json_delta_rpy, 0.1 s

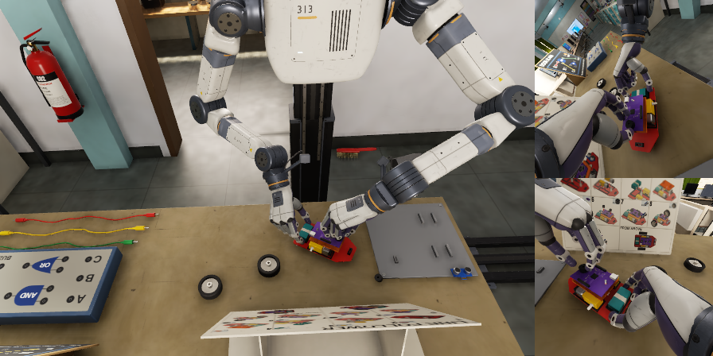R 381 -61 25, 17 51 -84, 96 -27 3, 33, tips 21 15 124, 16 83 125, 6 44 73, -10 40 65, -22 40 58. L 431 28 78, 5 -7 -100, 5 100 -7, 22, tips 15 -29 124, 24 -66 125, 6 -66 125, -10 -40 65, -21 -39 59. Base. Camera 932 -108 771, -72 -5 -70, -1 100 -7

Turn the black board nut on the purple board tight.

{"right": {"grip": 0.33}, "left": {"position": {"x": 0.3, "y": 0.4, "z": -0.8}, "rotation": {"roll": 0.0, "pitch": -0.1, "yaw": -0.8}, "grip": 0.26, "ring": {"ring_x": 0.0, "ring_y": 0.1, "ring_z": 1.4}}}
